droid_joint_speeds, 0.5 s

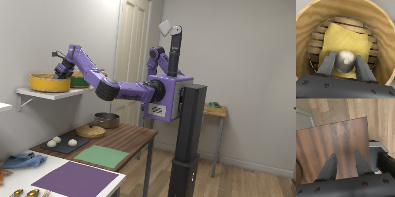R joints 139 -2 -19 129 -140 14 21, 362 -362 907, 2 -9 -100, -99 -17 0, 44. L joints 107 81 98 103 -65 -105 -116, 536 446 1212, 51 8 -86, 16 -99 0, 49. Torso joints 813. Base. Camera -567 1549 1457, 43 -88 -18, -88 -45 11

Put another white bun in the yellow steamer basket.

[0.00, 0.00, 0.00, 0.00, 0.00, 0.00, 0.00, 0.53, 0.00, 0.00, 0.00, -0.01, 0.00, 0.00, 0.00, 0.32, 0.000, 0.000, 0.000, 0.000]
